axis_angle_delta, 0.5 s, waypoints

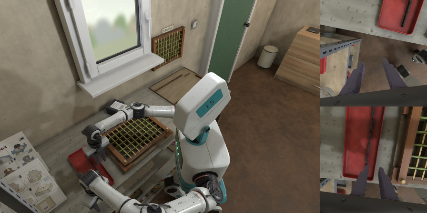R 574 -48 152, 1 1 -100, -79 -62 -2, 26. L 540 185 149, 0 0 -100, -50 -86 0, 50. Base. Camera 305 546 1147, -7 -72 -69, -100 8 2

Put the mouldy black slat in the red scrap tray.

right position: 0.0 -0.2 0.0; rotation: -0.54 0.82 -0.21 0.3
left position: 0.0 0.0 -0.1; rotation: 0.22 0.18 0.96 0.5
